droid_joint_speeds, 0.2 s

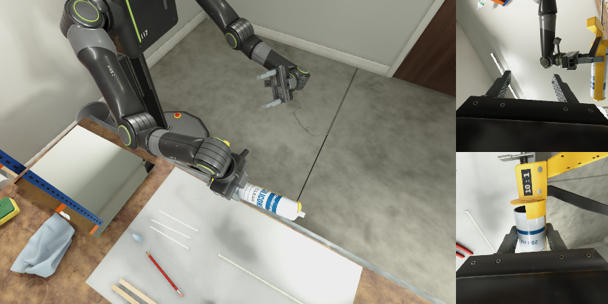R joints 50 31 63 39 -99 1, 696 -358 940, 27 20 -94, -4 98 20, 50. L joints 61 -3 28 116 -92 -41, 629 -93 1066, -25 -90 35, 51 -43 -75, 76. Torso joints 698. Camera 818 -630 1612, -27 46 -85, 87 50 -1

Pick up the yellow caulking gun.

[-0.09, 0.06, 0.39, 0.65, 0.15, 0.22, 0.91, 0.00, 0.00, 0.00, 0.00, 0.00, 0.00, 0.31, 0.000]
